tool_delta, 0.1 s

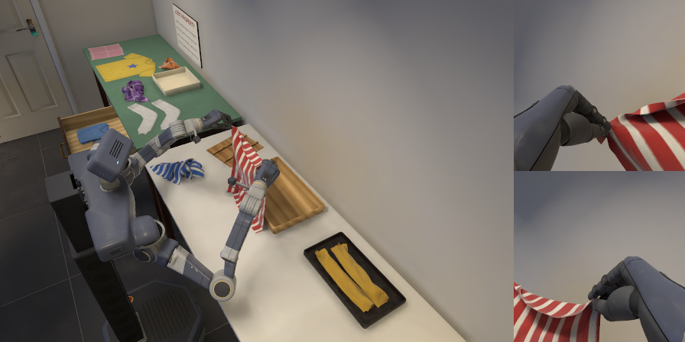R 34 949 1117, 0 45 89, 57 -73 37, 0, tips 14 41 125, 23 49 125, 4 48 126, -13 47 122, -28 49 110. L -122 948 1384, 68 64 35, -57 77 -29, 0, tips 14 -43 125, 23 -47 125, 3 -55 127, -13 -47 122, -27 -48 109. Base. Camera 2159, 0 66 75, 100 0 0

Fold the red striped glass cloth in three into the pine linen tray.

R489503508501500501500t502519493i496491496m501494497r500501500l500500500 L499498513500501499500t503479492i497509496m501510495r500500500l500500500 B500500500
